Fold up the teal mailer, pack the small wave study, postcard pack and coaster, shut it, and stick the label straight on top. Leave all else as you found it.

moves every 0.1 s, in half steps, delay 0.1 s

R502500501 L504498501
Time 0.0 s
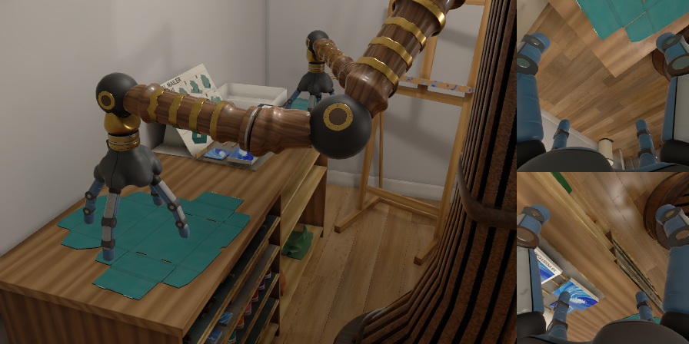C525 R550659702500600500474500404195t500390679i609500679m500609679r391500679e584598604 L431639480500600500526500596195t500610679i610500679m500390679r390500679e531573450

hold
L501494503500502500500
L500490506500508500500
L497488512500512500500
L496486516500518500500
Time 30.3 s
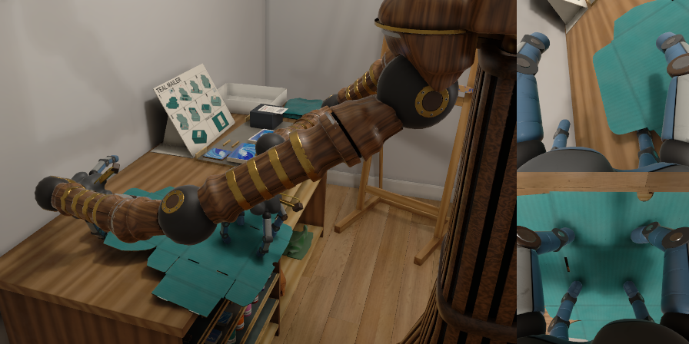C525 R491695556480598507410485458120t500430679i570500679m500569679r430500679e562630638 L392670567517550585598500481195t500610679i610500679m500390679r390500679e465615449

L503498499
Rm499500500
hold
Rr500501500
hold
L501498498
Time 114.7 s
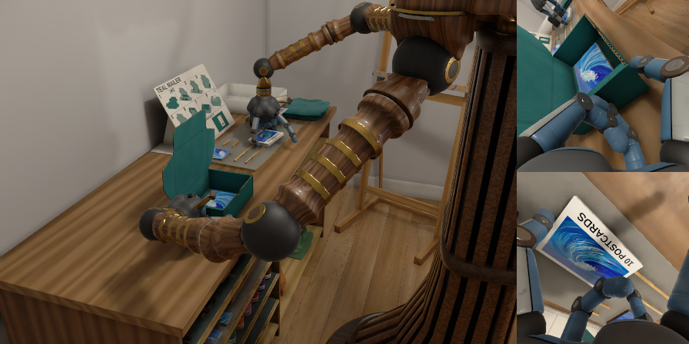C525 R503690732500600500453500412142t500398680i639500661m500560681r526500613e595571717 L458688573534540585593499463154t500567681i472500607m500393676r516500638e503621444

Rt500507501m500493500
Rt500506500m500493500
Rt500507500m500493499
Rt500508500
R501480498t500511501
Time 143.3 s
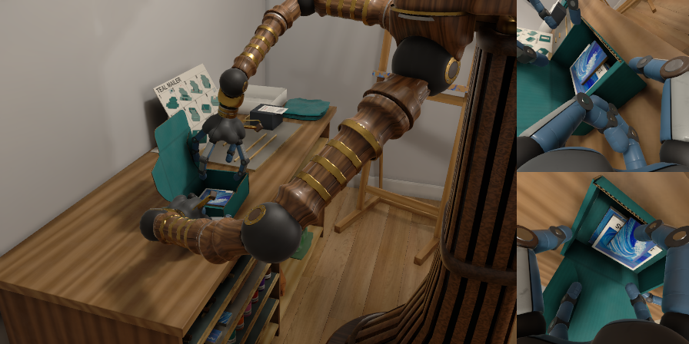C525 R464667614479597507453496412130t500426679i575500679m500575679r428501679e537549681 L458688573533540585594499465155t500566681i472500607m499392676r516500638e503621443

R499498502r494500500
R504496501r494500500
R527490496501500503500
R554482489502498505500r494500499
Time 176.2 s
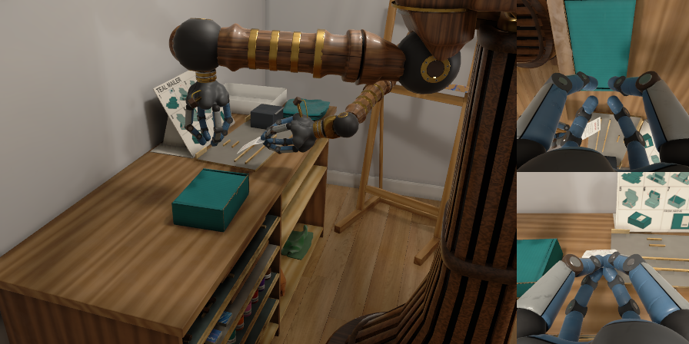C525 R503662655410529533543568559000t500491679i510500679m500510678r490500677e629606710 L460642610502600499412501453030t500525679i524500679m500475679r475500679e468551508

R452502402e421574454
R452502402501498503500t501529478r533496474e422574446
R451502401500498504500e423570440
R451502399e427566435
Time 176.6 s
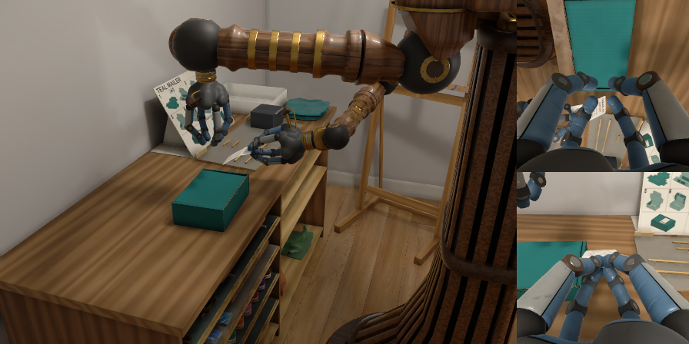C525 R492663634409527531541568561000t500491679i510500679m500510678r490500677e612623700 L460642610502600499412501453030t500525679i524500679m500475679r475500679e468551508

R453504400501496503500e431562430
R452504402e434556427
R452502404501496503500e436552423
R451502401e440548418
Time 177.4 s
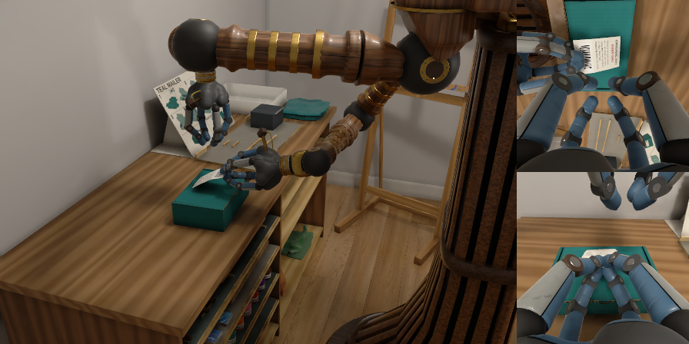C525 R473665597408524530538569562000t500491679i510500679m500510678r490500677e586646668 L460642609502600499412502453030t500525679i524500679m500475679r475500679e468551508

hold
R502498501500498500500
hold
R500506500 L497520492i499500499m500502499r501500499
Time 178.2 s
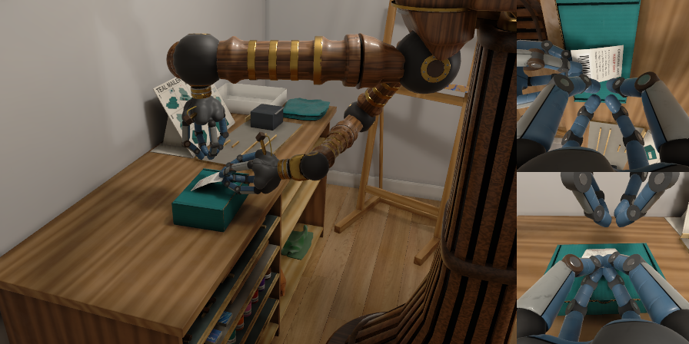C525 R472669598408526531540568561000t500491679i510500679m500510678r490500677e586646667 L457656606506600498412504453022t500522677i520500677m500481677r481500677e468558507

R507512498492502477500 L490576481498500495500t500501501i502500501m500499501r498500501e504556500
R507506498493500480500t501530477r532494475 L494558487499500497500t500496498i493500497m500507497r507500497e504538506
R505504498 L501544492t500507505i510499506m500490506r490499506
L504532495t500499500i499500500m500502500r502500500
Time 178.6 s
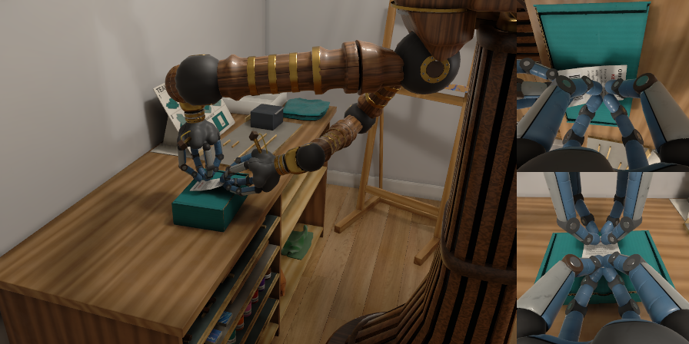C525 R472672598413540530550565558000t500491679i510500679m500510678r490500677e586647666 L455671602510599497412508453011t500518676i514500674m500487675r486500674e469569507

L507530498t500492496i490500494m500510494r510500494
L505522498t500502501i505500502m500494502r495500502
Li508500504
L503502499m500487506r490499505
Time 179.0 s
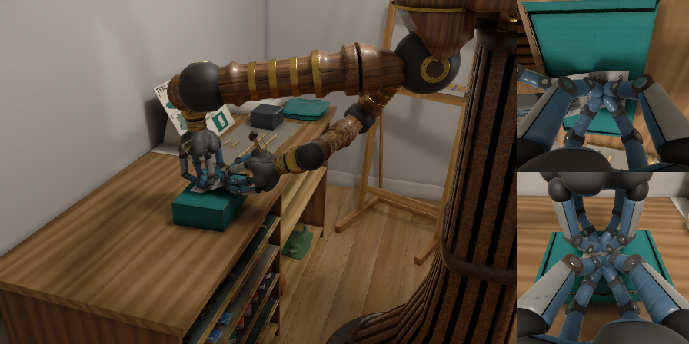C525 R473672598414541530550564558000t500491679i510500679m500510678r490500677e586647667 L456676602510599497412507453007t500515675i513501674m500488674r486501675e469573508

Rt501530477m503467475r532494476 Lt500507504i510499506m500487506
Li510499506m500487507r495500503
Lt500507504i511499506m500486507r495500503
L505512498i512499506m501486507
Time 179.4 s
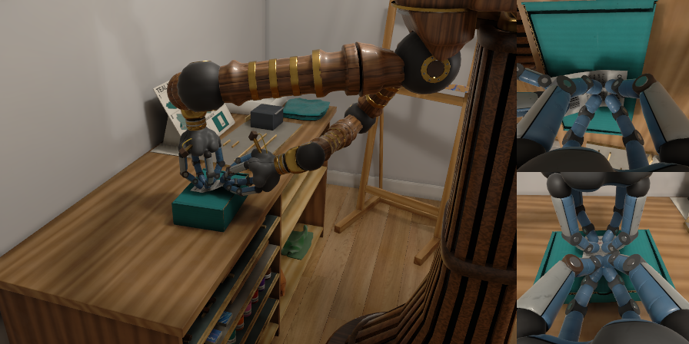C525 R473672598414541530550564558000t500491679i510500679m500510678r490500677e586647666 L455676602509600497412507453016t500519678i516501676m500483676r480500678e469572508

L505514498t500506503i513499505m501486506r495500502
Lt500507503i513499506m501485507
Li514499506m501484507
Li515499506m500483507r495500502
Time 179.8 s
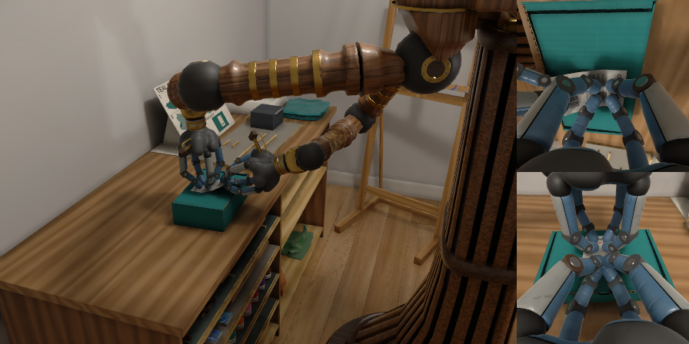C525 R473672598414541529550564558000t500491679i510500679m500510678r490501677e586647666 L455676602509600497412507453018t500520678i518500677m500482677r480500678e469572508

Lt500508503i515499506m500483507r495500502
Rt500516489i479500486m502482489r517496489 Lt500507503i515499506m500482507r495500502
R500494500t500500499i499500500m500499500r501500500 Lt500507503i515499506m500482507r495500502
R500492500t500499500i501500500m500501500r499500500 Li515499506m500482507
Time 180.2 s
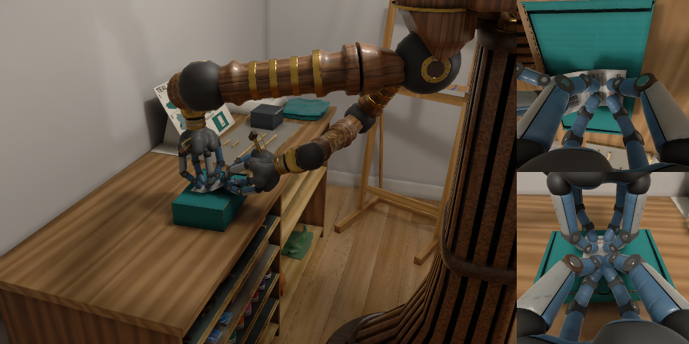C525 R473672598414541529550564558000t500491679i510500679m499510678r489501678e586647666 L455676603509600497412507453022t500522678i520500678m500480678r478500679e469572508

R500492500500500500500t500495500i504500500m501504500r496499500 Lt500507504i514499506
Rt500492499i508500499m502507499r493498499 Lm500488505
Rr493497499 Li506499503m500492504
R503494497498500499500m502505499r494496499 Li504499502m500494503
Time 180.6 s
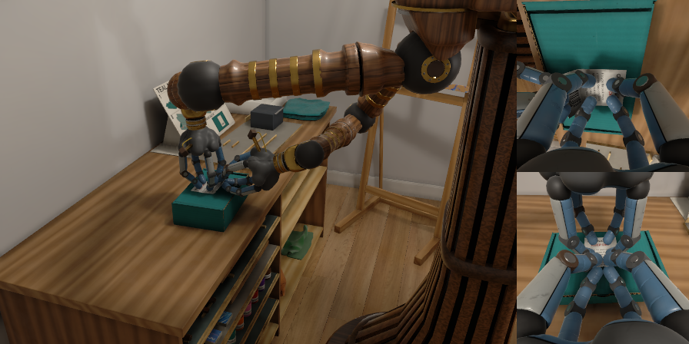C525 R472671598414541530551564558014t500484679i516500679m499517679r482503679e586647667 L455675603509600497412507453031t500521679i529500682m500471682r477500679e469572508

Rm502504500r495496500 Li502500501m500496502
R508496497r498496500 Li500499500m500497501
R517496494499500497500r499497501 Li499499500m500498501
R525494491500500496500e508508497 Li497500499m500499500r498500502
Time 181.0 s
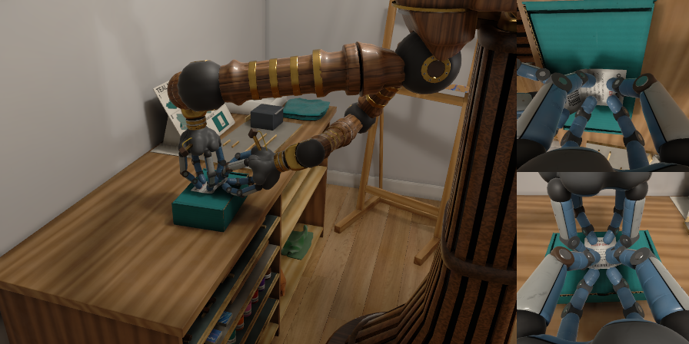C525 R473671598414542529551564557022t500481679i520500679m500522679r476501679e586647667 L455675603509600497412507453030t500522679i529500682m500471682r477500679e469572508

R530492488500500496500m501499500e510508495 Li496500499m500501500
R540492490497498492500m500497500r506497497e513502505 Lt500507503i495500498m500502499
R547494501495498485500r504500499e518496515 Li495500498m500503499
R551496511495498481500m499498500r504501500e520494521 Li496500498m500504498r498500501
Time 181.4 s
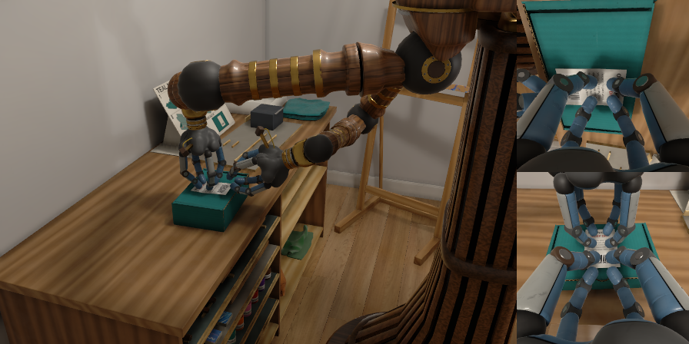C525 R481670596416547528554563556021t500481679i520500679m501521679r477499679e588647667 L456675603509600497412506453030t500522679i525500681m500472681r477500679e469572508

R555498517492496476500e524492527 Lm500505498
R549512517492496476500r501501500e525492525 Lr499500501
R535536516494498478500e523494518
R517558511497500481500e517500507
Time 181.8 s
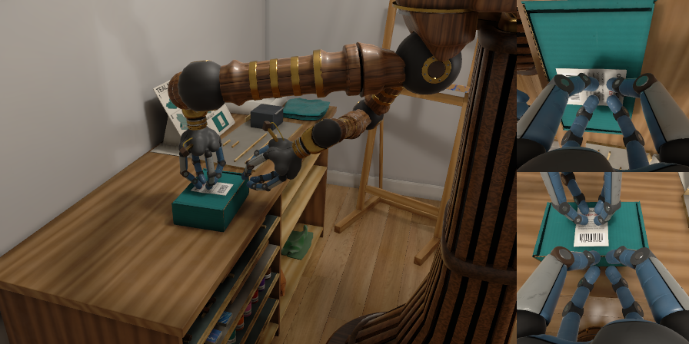C525 R492672599424561523562556555020t500481679i520500679m500520679r480500679e594646673 L456675603508600497412506453025t500522679i522500679m500477680r477500679e469572507

R502570505497500486500e513504501
R492564503e505504498
R483544504499500497500e499502497 Lt500506503
R483524504e497500497
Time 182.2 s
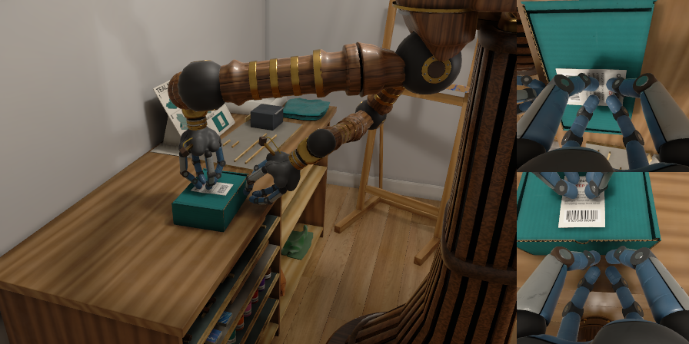C525 R492684601429567522566552554020t500481678i520500679m500520679r480500679e597646673 L455676603508600497412506453024t500522679i522500679m500478679r478500679e469572507

hold
hold
R500498500
hold
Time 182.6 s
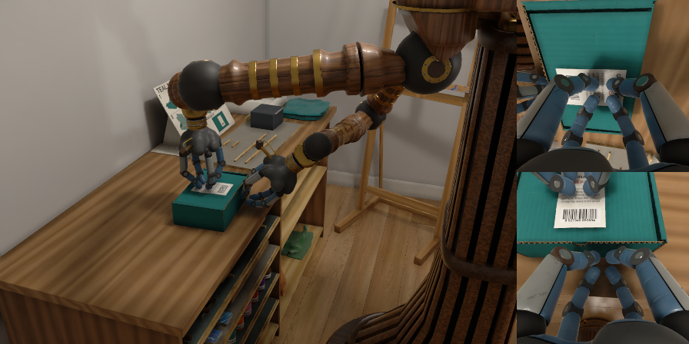C525 R490688601430568521566552554020t500481678i520500679m500520679r480500679e596646673 L455676603508600497412506453024t500522679i522500679m500478679r478500679e469572508

L501514496501500498500
L498512499502500501500t500506502r499501501
L493510502501500503500
L492508503500502504500r498502501
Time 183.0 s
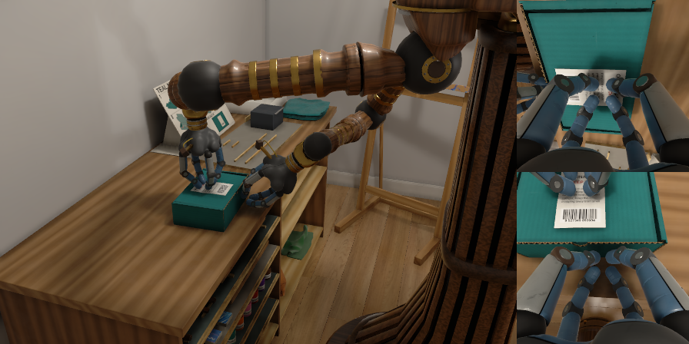C525 R490688601430568521566552554020t500481678i520500679m500520679r480500679e596646673 L455676603507600498412505453024t500521678i522500679m500478679r479499679e469572507

L500506500502502505500e499496502
L515504495503500508500
L528506489503500508500t500506503r496501502
L533506487502500505500r496500502
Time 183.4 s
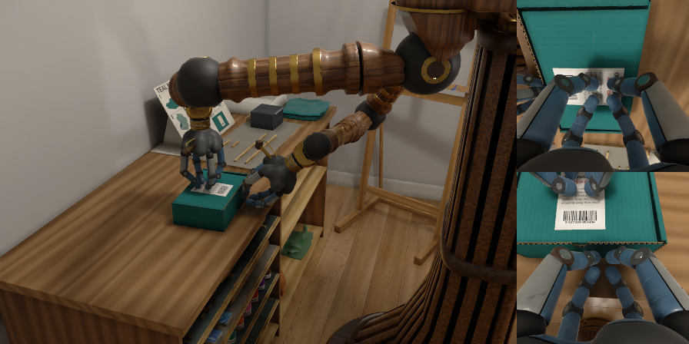C525 R490688602430568521566552554020t500481678i520500679m500520679r480500679e596646673 L456676603501600500412501453026t500524679i522500679m500478679r478501679e469570506

L536506486501500503500t500502502
L535506488
L535508488500500500500t500499501r500499500e500498496
L535508488500498500500e500498496
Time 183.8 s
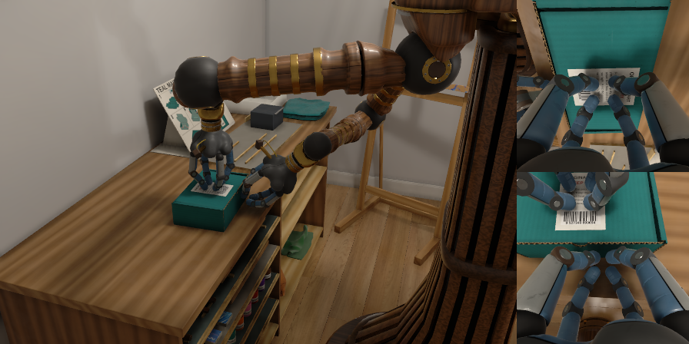C525 R490687602430568521566552554020t500481678i520500679m500520679r480500679e596646673 L462676601498600501411498454028t500526681i522500679m500478679r476502680e468569503

L537508489500500500500t500498500r501498499
L535508488500500500500r502499499
L528500489t500498499
L516486493501500498500
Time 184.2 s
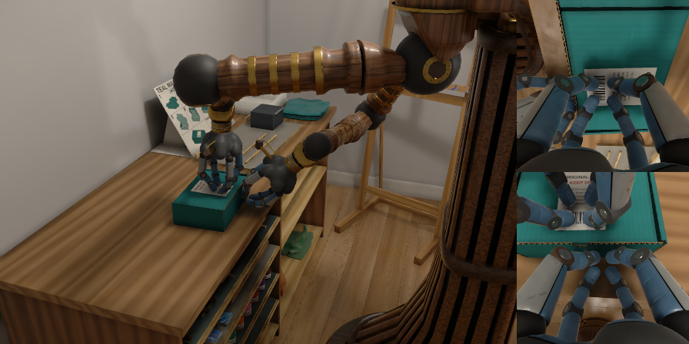C525 R490688602430568521566552554020t500481678i520500679m500520679r480500679e596646673 L468676599496600501412497453026t500524680i522500679m500478679r477500680e468568501

L506470496
L501464498t500499499
L503472499
R503500499 L503486499
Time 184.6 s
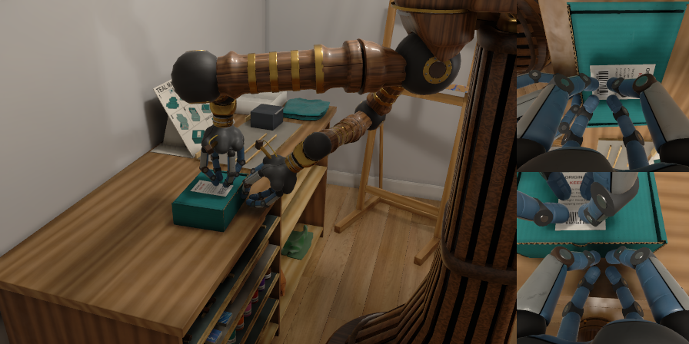C525 R490687602430568521566552554020t500481678i520500679m500520679r480500679e596646673 L469670598496600501412497453025t500522679i522500679m500478679r478500679e468565499

hold
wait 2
L503500499
hold
L504500501
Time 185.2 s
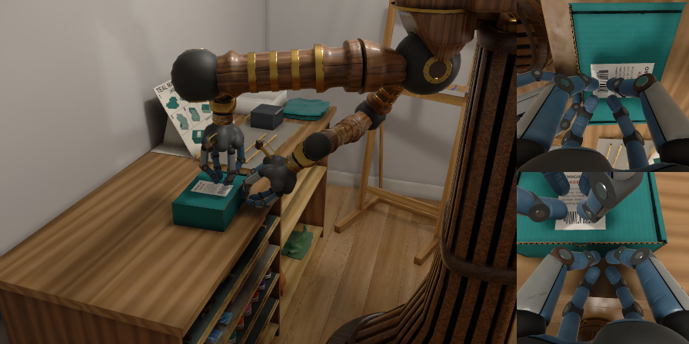C525 R490688601430568521566552554020t500481678i520500679m500520679r480500679e596646673 L470670598497600501412498453024t500522679i522500679m500478679r478500679e468564499

hold
hold
hold
R515478500t500494500i506500500m500506500r494500500 L494464489499500497500t500506500i505500500m500495500r495500500e498476493
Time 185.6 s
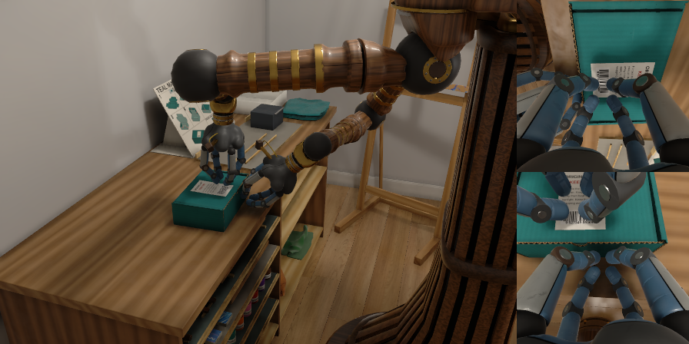C525 R490688602430568521566552554020t500481678i520500679m500520679r480500679e596646673 L470670599497600501412498453024t500522679i522500679m500478679r478500679e468565500

R526458504499500497500t500488500i511500500m500511500r489500500 L485430479500500496500t500511500i511500500m500490500r490500500e498458478
R527446519t500484500i516500500m500516500r484500500 L480414473500500496500t500516500i516500500m500485500r485500500e498456467
R522442537500500496500t500482500i518500500m500518500r482500500e496460543 L478416468498500495500t500517500i518500500m500482500r482500500e500458466
R518444548500500494500t500482500i519500500m500519500r481500500e483448560 L475424454498500495500t500518500i519500500m500481500r481500500e502460456
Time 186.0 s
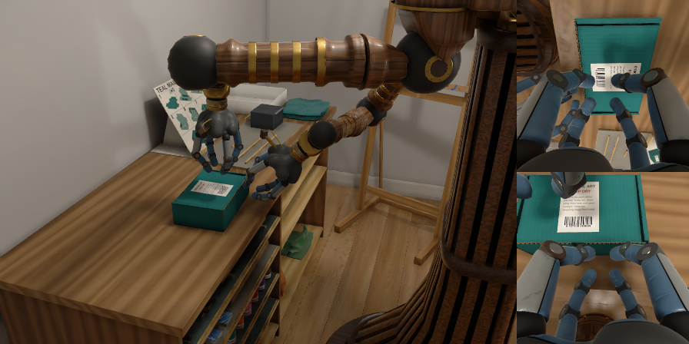C525 R494679604431569521567552553045t500467678i531500679m500531679r469500679e598644676 L466656594499600501412500453048t500535679i533500679m500467679r467500679e468557495

R515444551498500493500t500486500i516500500m500516500r484500500e492452553 L471432442498500495500r486500500e505464442
R515442551m500510500r490500500e502450550 L468442423e510468431
R517440550498502495500i505500500e493434557 L471454420e513474428
R517440550498502493500e496434554 L484476447
